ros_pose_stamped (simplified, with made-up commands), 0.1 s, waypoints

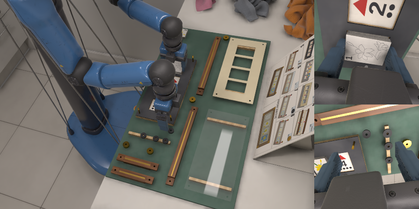R 456 -232 120, 0 0 -100, 0 -100 0, 94. L 384 44 47, -5 9 -99, -100 -1 5, 69. Base. Camera 725 -796 1074, -28 51 -82, 94 33 -11
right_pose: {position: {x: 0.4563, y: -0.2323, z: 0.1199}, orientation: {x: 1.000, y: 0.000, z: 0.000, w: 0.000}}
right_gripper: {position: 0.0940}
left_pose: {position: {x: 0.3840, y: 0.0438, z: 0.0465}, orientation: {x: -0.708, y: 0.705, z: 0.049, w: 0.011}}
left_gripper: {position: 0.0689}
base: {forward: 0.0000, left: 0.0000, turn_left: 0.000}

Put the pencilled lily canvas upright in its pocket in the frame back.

right_pose: {position: {x: 0.4562, y: -0.2323, z: 0.1202}, orientation: {x: 1.000, y: 0.000, z: 0.000, w: 0.000}}
left_pose: {position: {x: 0.3844, y: 0.0429, z: 0.0449}, orientation: {x: -0.709, y: 0.704, z: 0.041, w: 0.009}}
left_gripper: {position: 0.0591}
base: {forward: 0.0002, left: 0.0001, turn_left: 0.001}
